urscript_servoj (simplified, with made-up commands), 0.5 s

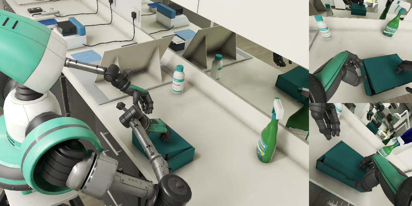R joints 61 36 -78 123 23 -89 77, 432 -25 112, 12 1 -99, 99 5 12, 49, tips 15 16 124, 21 79 125, 5 82 125, -13 78 121, -28 80 109. L joints 63 66 -74 113 69 -40 72, 487 134 128, -6 -65 -76, -98 -10 17, 31, tips 15 -24 124, 21 -71 125, 4 -70 125, -12 -71 121, -27 -72 109. Torso joints 360. Base. Camera -128 -782 956, 48 66 -58, 83 -56 5
right: servoj([1.0676, 0.6237, -1.3571, 2.1485, 0.4033, -1.5482, 1.3497])
right: rq_move(124)
right: set_thumb([0.015, 0.016, 0.124])
right: set_index([0.021, 0.079, 0.125])
right: set_middle([0.005, 0.082, 0.125])
right: set_ring([-0.013, 0.078, 0.121])
right: set_little([-0.028, 0.080, 0.109])
left: servoj([1.0965, 1.1541, -1.2922, 1.9805, 1.1972, -0.7040, 1.2638])
left: rq_move(172)
left: set_thumb([0.015, -0.024, 0.124])
left: set_index([0.021, -0.071, 0.125])
left: set_middle([0.004, -0.070, 0.125])
left: set_ring([-0.012, -0.071, 0.121])
left: set_little([-0.027, -0.072, 0.109])
set_torso([0.360])
set_base([0.000, 0.000, 0.0000])

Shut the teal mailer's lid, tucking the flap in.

right: servoj([1.0694, 0.5980, -1.3143, 2.0852, 0.5469, -1.5633, 1.2966])
right: rq_move(135)
right: set_index([0.021, 0.077, 0.125])
right: set_middle([0.004, 0.077, 0.125])
left: servoj([1.0970, 1.2398, -1.2518, 1.9628, 1.4728, -0.6688, 1.0832])
left: set_index([0.021, -0.070, 0.125])
left: set_middle([0.004, -0.069, 0.126])
